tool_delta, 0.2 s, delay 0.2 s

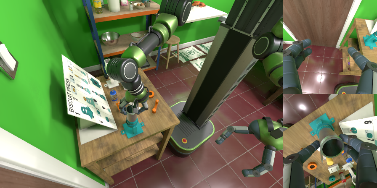R -38 488 322, -22 97 0, -97 -22 -1, 41, tips 0 -29 145, 12 28 146, -12 29 147. L 287 420 118, -74 57 -35, -43 0 90, 82, tips 0 50 146, 12 -49 147, -12 -49 147. Base. Camera 662, 1 76 66, 100 -1 0

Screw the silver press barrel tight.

R500500500501471629485t500513497i500491498m500490498 L500500500500500500501t500500500i500500500m500500500 B500500500
